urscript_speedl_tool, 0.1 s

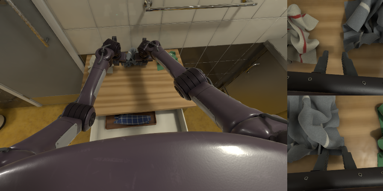R 0 642 611, -4 93 37, 99 0 10, 29. L -162 597 562, -4 93 37, 100 5 -2, 30. Base. Camera 785, 0 88 47, 100 0 0

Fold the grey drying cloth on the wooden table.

speedl(in_tool([-0.013, -0.003, -0.019, 0.00, 0.00, 0.00]), a=5) # right
rq_move(188) # right
speedl(in_tool([0.000, 0.000, 0.000, 0.00, 0.00, 0.00]), a=5) # left
rq_move(187) # left
set_base([0.000, 0.000, 0.00])
